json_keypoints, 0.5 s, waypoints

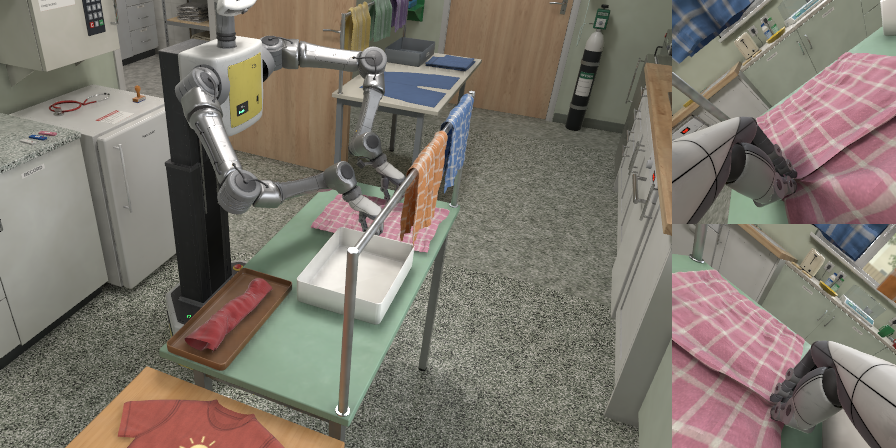R 665 -144 838, 3 0 -100, 100 3 3, 0, tips 16 38 135, 26 52 135, 8 55 137, -12 51 132. L 655 107 837, 3 0 -100, -100 -3 -3, 0, tips 17 -41 135, 24 -53 135, 6 -54 135, -12 -51 131. Base. Camera 1157 -1700 1847, -32 80 -51, 92 39 4
{"right": {"points": [661.6, -144.1, 958.0, 654.8, -144.5, 837.8, 674.8, -143.9, 838.3], "thumb": [16.4, 38.0, 135.0], "index": [25.5, 52.0, 135.0], "middle": [7.8, 54.7, 136.6], "ring": [-11.6, 51.4, 131.5]}, "left": {"points": [652.2, 107.5, 956.8, 645.4, 107.1, 836.6, 665.4, 107.7, 837.1], "thumb": [16.9, -40.7, 134.7], "index": [24.4, -53.0, 135.3], "middle": [5.6, -53.7, 135.0], "ring": [-11.6, -51.2, 131.2]}, "base": [0.0, 0.0, 0.000]}

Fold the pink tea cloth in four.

{"right": {"points": [661.2, -143.7, 1008.2, 652.9, -144.1, 888.1, 672.9, -143.3, 888.4], "thumb": [20.3, 70.3, 121.3], "index": [20.8, 37.5, 127.7], "middle": [5.7, 43.4, 130.6]}, "left": {"points": [652.5, 107.1, 1008.3, 644.6, 106.4, 888.2, 664.6, 107.2, 888.5], "thumb": [20.4, -71.0, 121.2], "index": [20.2, -36.0, 127.0], "middle": [5.7, -46.9, 131.4], "ring": [-11.5, -51.7, 130.9]}, "base": [-0.1, 0.0, 0.000]}
